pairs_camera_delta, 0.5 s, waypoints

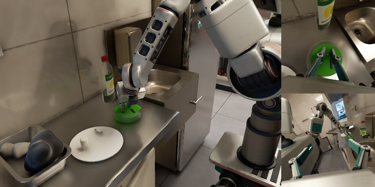R 375 -352 1177, -40 50 -77, -89 -2 46, 144. L -63 51 996, -17 42 89, 95 -17 26, 19. Camera 550, -3 -88 -47

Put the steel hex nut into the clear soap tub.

L: position x=+1 y=+9 z=+4 grip=+15
